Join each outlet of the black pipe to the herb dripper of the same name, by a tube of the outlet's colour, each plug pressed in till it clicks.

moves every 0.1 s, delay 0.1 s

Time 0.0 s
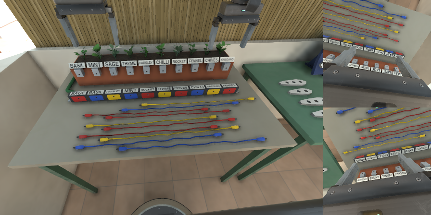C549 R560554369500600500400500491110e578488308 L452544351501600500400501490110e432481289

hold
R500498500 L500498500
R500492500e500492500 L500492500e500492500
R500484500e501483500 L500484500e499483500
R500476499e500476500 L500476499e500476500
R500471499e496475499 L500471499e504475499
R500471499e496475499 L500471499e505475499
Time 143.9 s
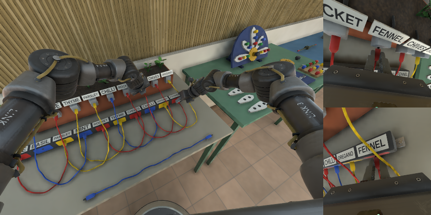C549 R527655398452582529584534543014e586564330 L472635402506583556584466541014e432551321

R494500511 L494500512
R495501511502501501500 L495500510
R494501510 L494500510
R496501507 L496500506
R497501503 L497500503
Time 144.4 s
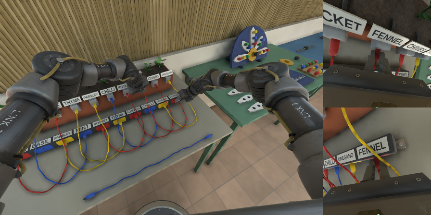C548 R526655400452583528584534542014e583565332 L471636404507583555584466541014e432552322

R499501501 L499500500
R499501499 L499500498
R500500499 L500500498
hold
hold
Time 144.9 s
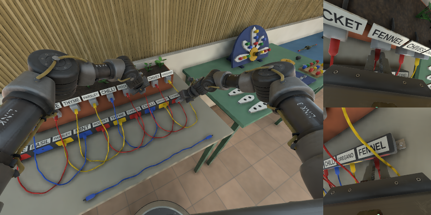C549 R527655398452582530584534542014e587564329 L472636402506582557584465541014e431551320

R499500500500500500515 L499500499499500500515
R499500501 L499500500
hold
R500499500 L499498499
R502493499 L500492496
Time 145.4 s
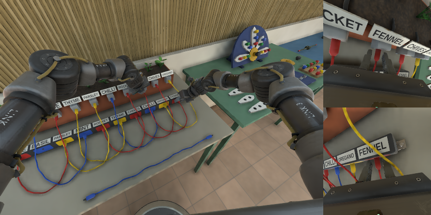C549 R526655398451582530584534542029e587564330 L472636403506583556584466541029e432551321

R505484499 L500485490
R509470498 L500477479
R512459497 L501474467
R514453497e521464496 L502478458
R514455496e518465494 L503487455e483479496
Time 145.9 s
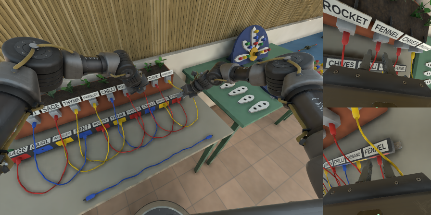C549 R530642397452582530584534542029e593557329 L472627393506582556584465541029e425543320

R511464497 L503494462
R508477498 L502498474
R504489500 L502500487
L500501496
hold
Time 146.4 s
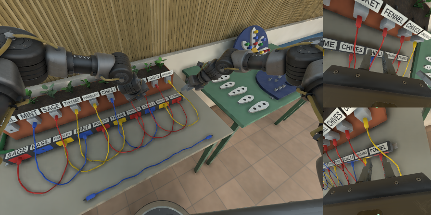C549 R535629397452582530584534542029e599545327 L473624379506582556584465541029e419538318

hold
hold
B496500500
B483500500
B468500500
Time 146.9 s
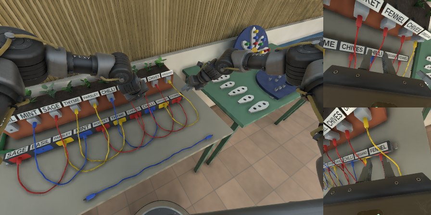C549 R535630396452582530584534542029e599545326 L473625379506583556584466541029e419537318

B457500501
B457500502
B466500502
B483500501
hold
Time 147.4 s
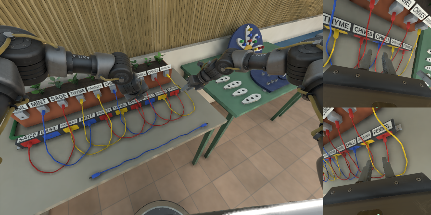C548 R534628397451582531584534543029e599545329 L473623380506582557584465541029e419538321

hold
hold
hold
hold
hold
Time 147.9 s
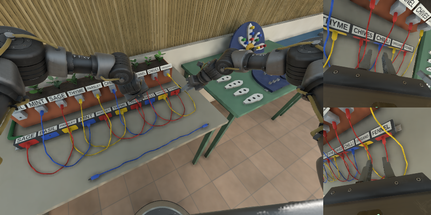C549 R535630396451582530584534542029e599545325 L473625379506583556584466541029e419537317

hold
hold
hold
hold
R501497495501503499496 L497498492500497501496
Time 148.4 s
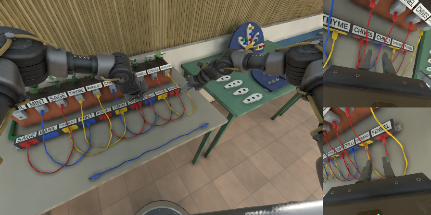C549 R535630396452582530584534542029e599545326 L473625379506583556584466541029e419538317

R503499493501506499500 L494500487500494501500
R505502491501511498500 L489503479499489502500
R508503487501515497500 L485504472498484503500
R509501484501519496500 L482504465497481503500
R509499481501520496500 L481503462497480503500e515494501
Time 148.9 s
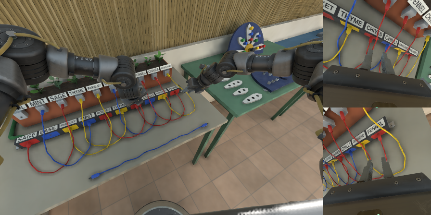C549 R536630393458583537590531531025e603544325 L469626372497584555579468553025e421537318

R509500481501520496500 L481503461497480504500e521486500
R509501481500519495500 L480503462497480504500e528480499
R510502482499519495500 L480504461497479504500e531477497
R510502482499520495500 L480504460496479503500e529479496
R509502481500520496500 L481504460496479503500e524483496
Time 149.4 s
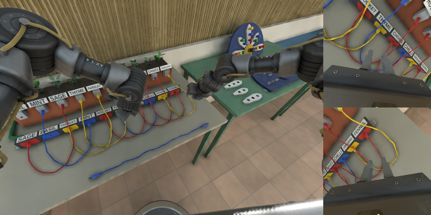C549 R542631383482585549597523496025e603541324 L459628351473585545555476580025e431530318

R509501480500520496500 L481503460495480502500e520486496
R509503480499520495500 L481504460495479502500e513492498
R510504480498520495500 L481504459495479502500e511493498
R509506480497520496500 L482505459495479501500e509493497
R509507480497521496500 L482504459495480501500e503496498
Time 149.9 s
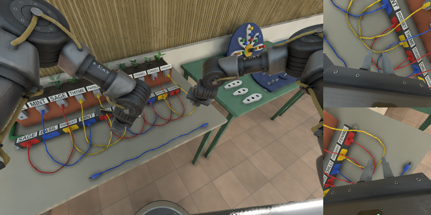C549 R547632374505586551591516463025e594539327 L450630332458587526525483595025e440524317

R509508479497521496500 L483504459495479501500e494501501
R508509480497520496500 L483505459495480501500e489505503
R508510480497520496500e468497506 L483508460495480500500e486509503
R508511481497520496500e467496505 L484511460495480500500e483512504
R508511481497520497500e471498504 L485514462495480499500e481516504
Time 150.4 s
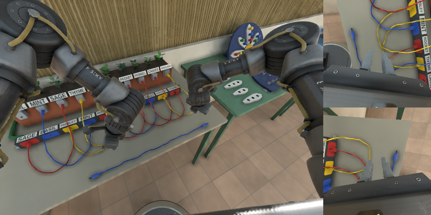C549 R551636364527587541574509433025e581539331 L441632312452588504491491599025e437525317

R507513481496520497500e474501503 L486518464495480499500e480519504
R507513482496520497500e477503502 L488521466495480499500
R506513484496518498500 L490523470496482499500e476529504
R505513485497513499500 L491520477497487499500e477528503
R505512488498508499500 L494516483498492499500
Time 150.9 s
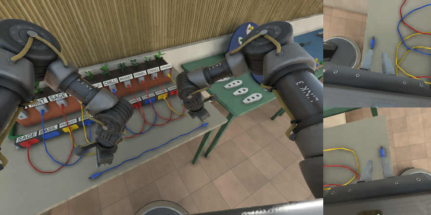C549 R554642355541588525549502413025e569540332 L435642295456588482459498591025e427535319

R503508492 L497509491
hold
hold
hold
L500500500
R502501502 L498502499
